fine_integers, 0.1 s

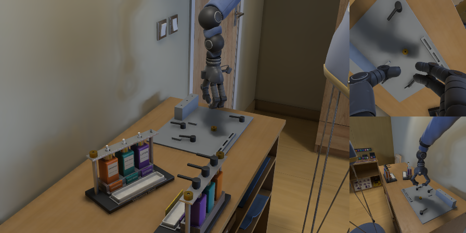R 471 -489 137, 0 -1 -100, -33 95 -1, 30, tips 0 -27 158, 15 26 161, -15 25 160. Base. Camera 705 1090 841, -5 -90 -43, -100 5 1
47130,-48892,13706,5180,-30974,95,2981,0,-2681,15850,1517,2577,16057,-1517,2523,16023,0,0,0

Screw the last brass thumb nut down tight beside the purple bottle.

45635,-50451,9196,5326,-30950,71,2991,0,-2718,15855,1517,2634,16046,-1517,2499,16010,-4,-5,-5
